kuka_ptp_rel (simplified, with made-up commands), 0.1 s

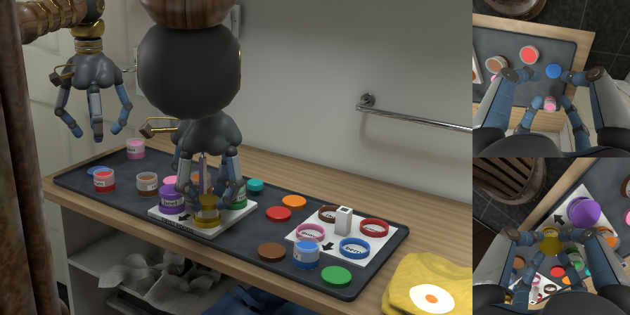R joints -3 0 -29 86 0 -85 36, 465 -7 73, 0 0 -100, 100 -9 0, 45, tips 0 -33 178, 33 -1 177, 0 32 178, -33 0 177. L joints 9 2 5 90 0 -92 -55, 541 348 122, 0 0 -100, -74 67 0, 61, tips 0 40 179, 41 0 179, 0 -40 179, -40 0 178. Torso joints 763. Base. Camera -342 -539 571, 79 46 -39, 50 -86 1

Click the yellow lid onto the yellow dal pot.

R: PTP_REL {A1 0.03, A2 -0.03, A3 0.02, A4 0.05, A5 -0.02, A6 -0.02, A7 -0.04}
R: GRIP(30.9)
L: GRIP(61.0)
